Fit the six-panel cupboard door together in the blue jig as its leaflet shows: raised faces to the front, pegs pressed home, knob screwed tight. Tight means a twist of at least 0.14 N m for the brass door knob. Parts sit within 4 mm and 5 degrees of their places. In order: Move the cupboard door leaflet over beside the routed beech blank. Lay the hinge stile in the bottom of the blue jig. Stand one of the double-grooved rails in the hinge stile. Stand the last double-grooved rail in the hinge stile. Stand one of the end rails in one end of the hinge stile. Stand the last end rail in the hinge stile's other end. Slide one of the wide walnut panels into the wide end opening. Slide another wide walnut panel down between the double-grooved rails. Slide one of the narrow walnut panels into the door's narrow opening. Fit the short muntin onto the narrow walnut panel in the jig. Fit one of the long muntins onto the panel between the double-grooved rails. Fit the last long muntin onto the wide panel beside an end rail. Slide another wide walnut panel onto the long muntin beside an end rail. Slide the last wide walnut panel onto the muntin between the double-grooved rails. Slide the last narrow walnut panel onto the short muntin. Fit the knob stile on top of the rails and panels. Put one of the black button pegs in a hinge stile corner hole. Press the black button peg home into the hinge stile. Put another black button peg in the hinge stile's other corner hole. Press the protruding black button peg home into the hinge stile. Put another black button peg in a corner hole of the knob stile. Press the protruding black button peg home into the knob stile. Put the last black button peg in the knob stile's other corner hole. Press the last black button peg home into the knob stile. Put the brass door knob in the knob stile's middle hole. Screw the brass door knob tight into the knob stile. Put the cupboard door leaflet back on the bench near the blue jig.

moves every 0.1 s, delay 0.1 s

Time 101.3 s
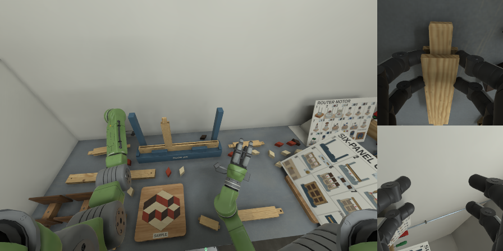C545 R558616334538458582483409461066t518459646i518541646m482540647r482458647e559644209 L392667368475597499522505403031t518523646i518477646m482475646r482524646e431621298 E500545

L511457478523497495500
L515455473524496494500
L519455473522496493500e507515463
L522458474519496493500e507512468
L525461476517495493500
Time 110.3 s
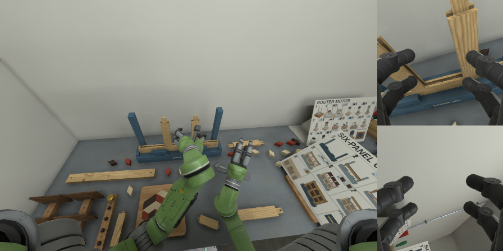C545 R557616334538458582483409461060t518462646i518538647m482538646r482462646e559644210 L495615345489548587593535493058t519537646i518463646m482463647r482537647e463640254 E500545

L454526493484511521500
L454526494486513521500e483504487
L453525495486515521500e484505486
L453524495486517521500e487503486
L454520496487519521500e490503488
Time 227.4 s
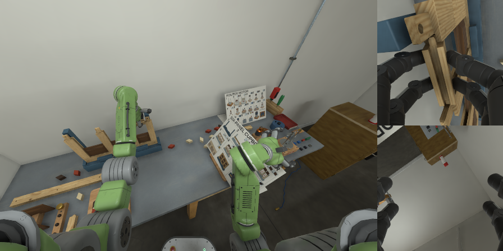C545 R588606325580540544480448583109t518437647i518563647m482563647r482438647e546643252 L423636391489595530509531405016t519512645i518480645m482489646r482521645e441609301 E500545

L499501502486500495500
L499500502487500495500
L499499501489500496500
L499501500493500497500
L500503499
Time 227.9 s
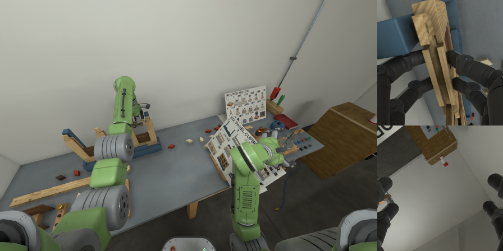C545 R588606325580540544480448583109t518437647i518563647m482563647r482438647e546643252 L423637391497600507511507401016t519512645i518480645m482489646r482521645e437592312 E500545

hold
L501500498500500500500
hold
hold
L501511499
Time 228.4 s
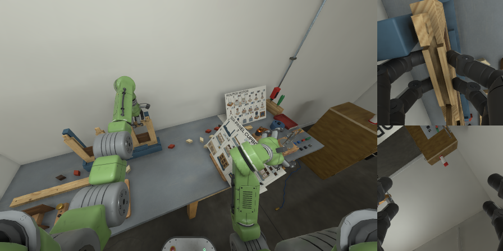C545 R588606325580540544480448583109t518437647i518563647m482563647r482438647e546643252 L423638391498600505511505401016t519512645i518480645m482489646r482521645e437591313 E500545

L500523499
L500529498
L500529498
L501525498
L501520498
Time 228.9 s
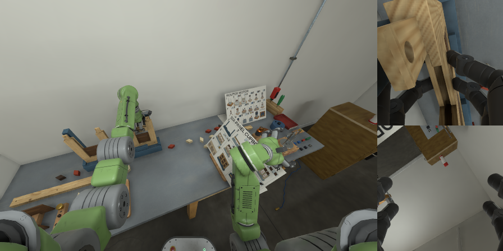C545 R588606325580540544480448583109t518437647i518563647m482563647r482438647e546643252 L423651391498600505511505401016t519512645i518480645m482489646r482522645e437597312 E500545

L501514498
L500510498i501533483m501535477r501467484
L500508499
L500507499
L501503499
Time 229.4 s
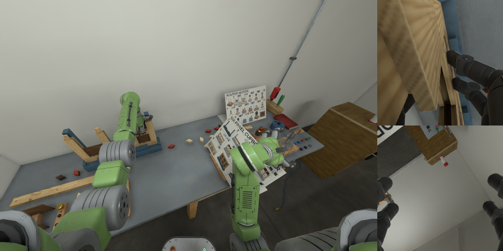C545 R588606325580540544480448583109t518437647i518563647m482563647r482438647e546643252 L423658391498600505511505401016t519512645i518480645m482489646r482522645e437600312 E500545

L501501498
hold
Li501533484m501535477r501467484
Lt499482491i501526489m501528484r501474489
Lt500494497i500509497m500510496r500491497
Lt500501500i500499500m500499500r500501500
Lt500501500r500501500
Lt500501500i500498500m500499500r500501500
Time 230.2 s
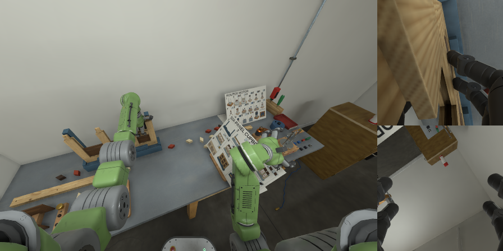C545 R588606325580540544480448583109t518437647i518563647m482563647r482438647e546643252 L423659392498600505511506401019t518514646i518479645m482488646r482523646e437601312 E500545

Lt500502500i500498500m500499500r500501500
Lt500507500i500495500m500493500r500505500
Lt500512501i500492501m500485500r500509501
Lt500510501i500494501m500487500r500507501
Li500497501r500503501
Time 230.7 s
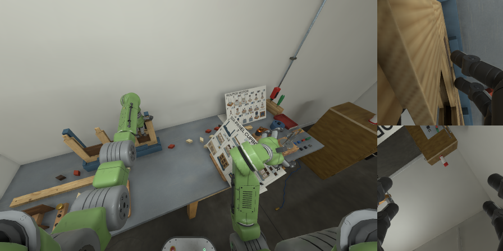C545 R588606325580540544480448583109t518437647i518563647m482563647r482438647e546643252 L423659391498600505511505401032t518521646i518473646m482481646r482528646e437601312 E500545

Li500501500m500498500r500499500
Li500503500r500497500
Lr500496500
hold
hold
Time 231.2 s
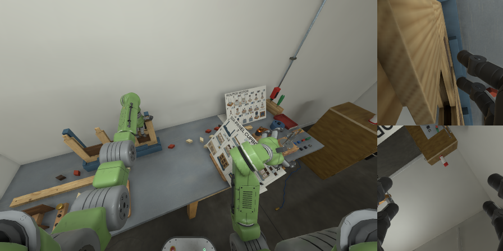C545 R588606325580540544480448583109t518437647i518563647m482563647r482438647e546643252 L423659391498600505511505401038t518527647i518473646m482473646r482529647e437601312 E500545

hold
hold
L500498498
hold
L500498498
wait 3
R507501501502497503500t500494500i500505500m500506500r500494500 L501487498
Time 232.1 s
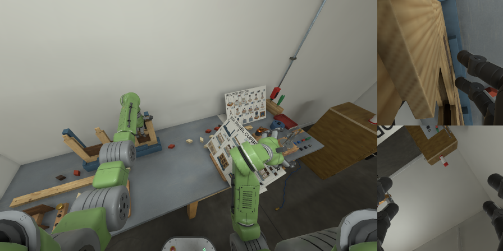C545 R588606325580540544480448583109t518437647i518563647m482563647r482438647e546643252 L423659391498600505511505401038t518527647i518473646m482473646r482527647e437601312 E500545

R514503503504495507500t500489500i500511500m500511500r500489500 L501476496
R518503503505493509500m500510500r500490500 L505473487e502498493
R519503503506491511500e507500496 L509479476e505507485
R519503503507490512500e507501498 L514486464e508516475
R518503503507490511500 L517493456500500501500
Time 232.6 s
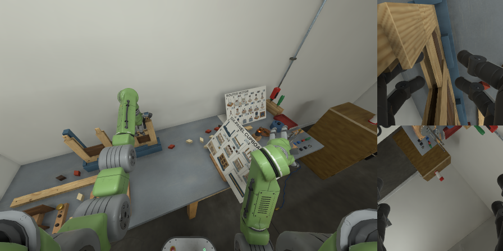C545 R595609327568547556479439576126t518426647i518574647m482574647r482426646e548643250 L425649385498600506511506401038t518527647i518473646m482473646r482527647e438602307 E500545

R517503503507491511500 L519490460507500505500
R517503503506491511500 L522482467514501509500
R518503504506491511500 L526472473520502512500
R518503504507491511500 L529465476524502513500
R518504504507491510500 L530462478527501513500
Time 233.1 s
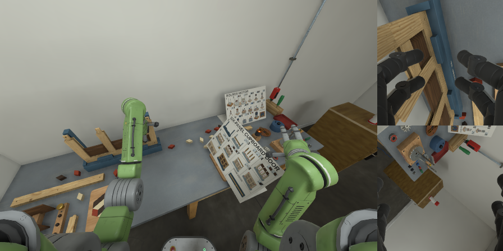C545 R604611331547552571482427565126t518426647i518574647m482574647r482426647e552642249 L436639368484594530507532405038t518527647i518473646m482473646r482527647e447617284 E500545

R517504504506492510500e505499500 L528463478527501513500e516530460
R515503504505493509500 L524468480523501511500
R513502504504494507500 L519474483519501508500
R507500502503496504500e510502505 L510485490511500504500e503507486
Re505502503 Le501504495
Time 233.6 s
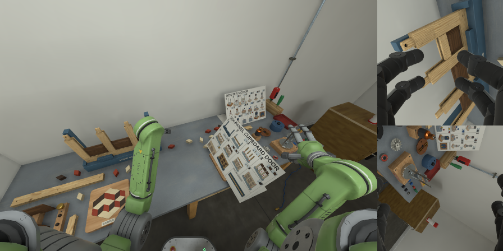C545 R612612334529551581486418556126t518426647i518574647m482574647r482426647e557640251 L449622360470569565496568426038t518527647i518473646m482473646r482527647e454630265 E500545

R499499500
hold
hold
hold
R499499497
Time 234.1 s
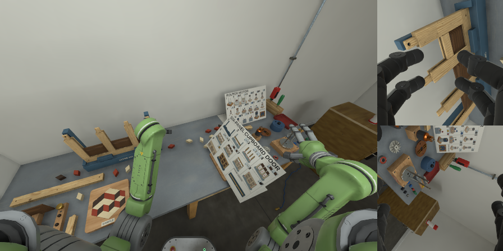C545 R612612334528550582486418555126t518426647i518574647m482574647r482426647e559640251 L449621359469568566496568427038t518527647i518473646m482473646r482527647e455630263 E500545

R498498496
L499500499
R499499499
hold
hold
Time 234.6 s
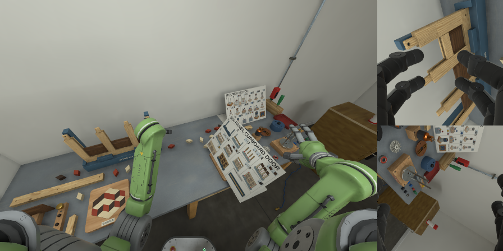C545 R612612334528550582486418555126t518426647i518574647m482574647r482426647e558640251 L449621359469568566496568427038t518527647i518473646m482473646r482527647e454630263 E500545

B500499501
B501494503
B503487505
B506480508
L504499500 B508473512
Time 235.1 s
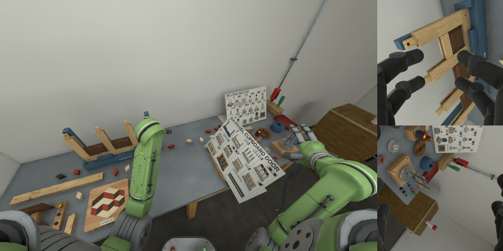C545 R612611334528550582486418555126t518426647i518574647m482574647r482426647e559640251 L449621360469569566496568427038t518527647i518473646m482473646r482527647e455630264 E500545

B509466515
B510460517
B512454520
B514450522
B515446524
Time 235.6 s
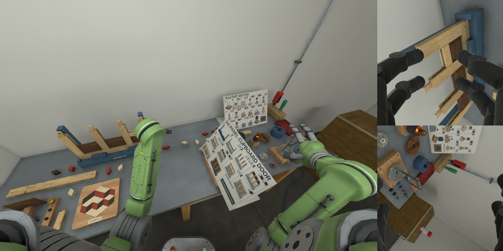C545 R612611334528550582486418555126t518426647i518574647m482574647r482426647e556640250 L449621360469569566496568427038t518527647i518473646m482473646r482527647e453630263 E500545

B516442525
B517439527
B517437528
B517437528
B518436528
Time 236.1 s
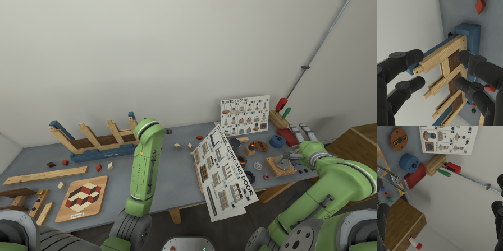C545 R612612334528550582486418555126t518426647i518574647m482574647r482426647e555640249 L449621359469569566496568427038t518527647i518473646m482473646r482527647e451630263 E500545

B518437527
B517440526
B516442526
B515445525
B514448523
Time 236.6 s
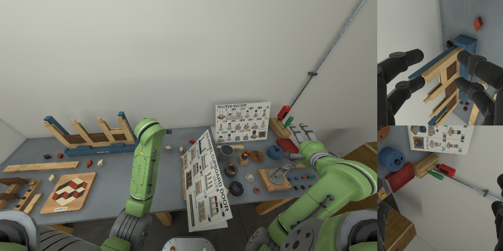C545 R611612334528550582486418555126t518426647i518574647m482574647r482426647e555640249 L448621359469568566496568427038t518527647i518473646m482473646r482527647e451630263 E500545

B513453520
B511459518
B509465515
B507471513
B506478510
